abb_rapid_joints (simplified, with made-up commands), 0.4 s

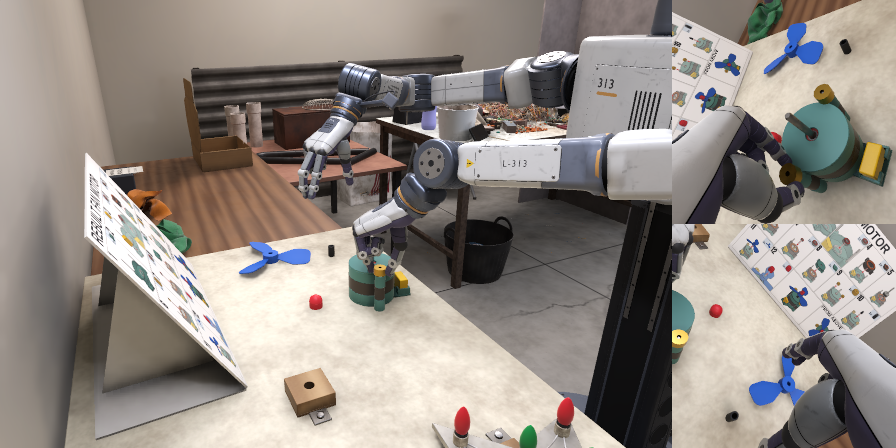R joints 70 64 -63 105 71 -65 20, 581 -290 161, 1 1 -100, 94 34 1, 96, tips 15 -11 124, 23 104 125, 7 104 126, -10 40 66, -21 38 59. L joints 88 19 -99 87 74 -45 24, 590 -60 83, 1 0 -100, -63 78 0, 8, tips 16 -30 124, 15 -61 125, 6 -44 67, -10 -40 59, -21 -40 53. Torso joints 667. Base. Camera 942 578 462, -36 -85 -38, -92 40 -2
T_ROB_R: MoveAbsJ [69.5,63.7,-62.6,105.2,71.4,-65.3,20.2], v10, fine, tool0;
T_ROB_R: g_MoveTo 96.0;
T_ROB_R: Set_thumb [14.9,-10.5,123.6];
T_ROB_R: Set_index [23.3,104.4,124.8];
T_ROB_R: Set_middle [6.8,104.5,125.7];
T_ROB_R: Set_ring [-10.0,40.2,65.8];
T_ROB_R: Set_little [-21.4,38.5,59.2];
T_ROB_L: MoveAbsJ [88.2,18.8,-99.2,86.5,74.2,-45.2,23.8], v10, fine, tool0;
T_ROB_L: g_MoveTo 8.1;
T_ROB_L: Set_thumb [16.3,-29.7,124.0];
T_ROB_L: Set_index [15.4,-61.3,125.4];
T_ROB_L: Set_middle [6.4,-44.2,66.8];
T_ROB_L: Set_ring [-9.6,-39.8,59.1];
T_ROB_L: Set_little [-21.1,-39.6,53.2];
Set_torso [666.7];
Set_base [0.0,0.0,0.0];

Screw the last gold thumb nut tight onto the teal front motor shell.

T_ROB_R: MoveAbsJ [69.8,63.9,-63.1,105.3,71.5,-65.0,20.3], v10, fine, tool0;
T_ROB_R: Set_thumb [15.0,-10.1,123.5];
T_ROB_R: Set_index [23.3,104.4,124.9];
T_ROB_R: Set_middle [6.8,104.7,125.7];
T_ROB_R: Set_ring [-10.1,40.3,65.6];
T_ROB_R: Set_little [-21.1,38.5,59.2];
T_ROB_L: MoveAbsJ [87.3,13.8,-98.3,90.5,52.1,-66.0,71.5], v50, fine, tool0;
T_ROB_L: g_MoveTo 14.2;
T_ROB_L: Set_thumb [16.3,-25.5,124.1];
T_ROB_L: Set_index [15.3,-65.7,125.6];
T_ROB_L: Set_middle [6.4,-44.2,68.6];
T_ROB_L: Set_ring [-8.9,-39.9,60.2];
T_ROB_L: Set_little [-20.3,-39.7,53.8];
Set_base [0.1,0.0,0.0];
